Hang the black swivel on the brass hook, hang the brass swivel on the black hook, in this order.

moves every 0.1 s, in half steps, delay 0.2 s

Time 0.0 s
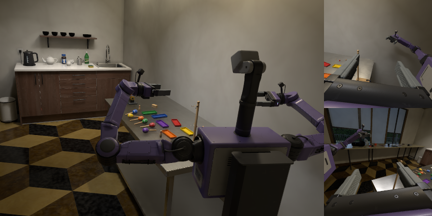C518 R640594598400507500498474596094e718618522 L510582566588507548548504412094e455624470

hold
B500500502
B500500507
B500500516
B500500524
B501500531
R497500500 L497500497 B501500538
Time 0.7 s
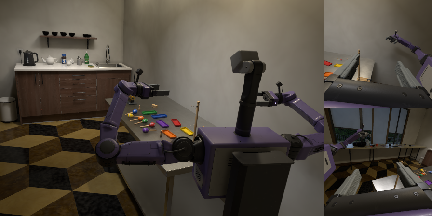C518 R634595601400507495493474596094e716618527 L505582562585507552552504415094e456624464

R497500500 B501500545
R497500500 L499500499 B501500551
B501500557
B501500562
L499500499 B501500567
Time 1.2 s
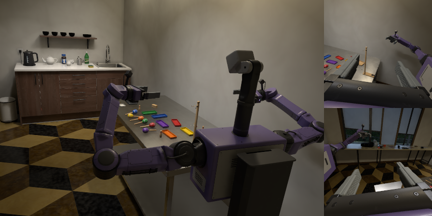C518 R608595607403507476475474593094e704618549 L489582544574507567567504426094e459624441

L499500499 B501500572
B501500576
R499500499 B501500578
L500500497 B502500580
B502500583
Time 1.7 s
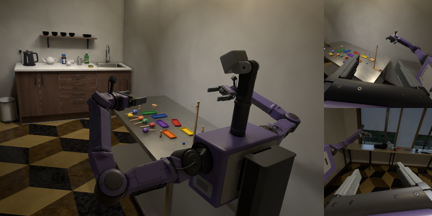C518 R574595607412507453453474584094e679618577 L474582517555507584584504445094e472624407

B501500584
B501500584
R501498499 B502500584
B502500583
B501500580
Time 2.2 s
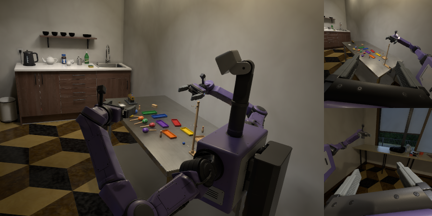C518 R532595596431507428429474565094e641618600 L465582479526507596596504474094e498625374

B501500577
B501500575
B501500571
B501500566
B502500561
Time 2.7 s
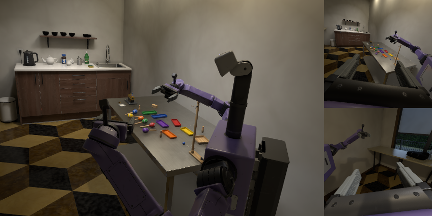C518 R499594575455507411413474542094e602618609 L468582443497507600600504502094e530625352

B502500555
B501500549
R501500501 L500500503 B500500542
B500500536
B501500528
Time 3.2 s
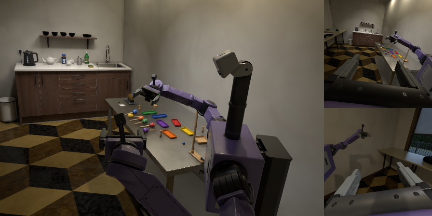C518 R480595555473507404407474524094e574618609 L476582420477507597597504522094e554625343

R502500504 B501500521
L497500503 B500500513
L497500503
L500498503 B502500500
B505500496
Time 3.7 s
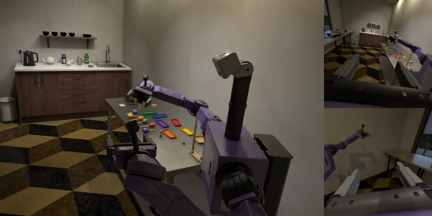C518 R475595547480507402405474518094e565618608 L480582413471507595596504529094e563624340

B509500493
B514500491
B518500489
B521500486
B525500483
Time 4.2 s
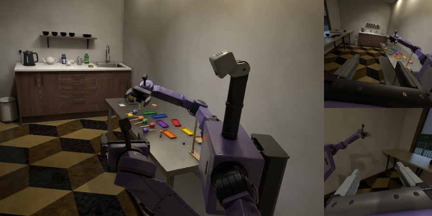C518 R471594551477507403406474520094e563618609 L473582416473507596596504527094e554624341

B529499481
B533499478
R497502503 B537499477
B540499476
B543499473
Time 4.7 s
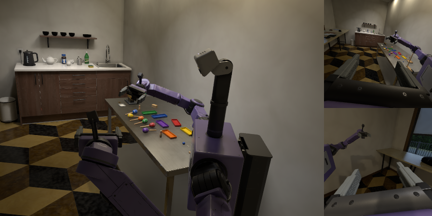C518 R461594561470507405407474527094e557618612 L452582426480507598598504519094e528624346

B546499470
B550498468
B553498466
B556498465
L497500503 B558498464
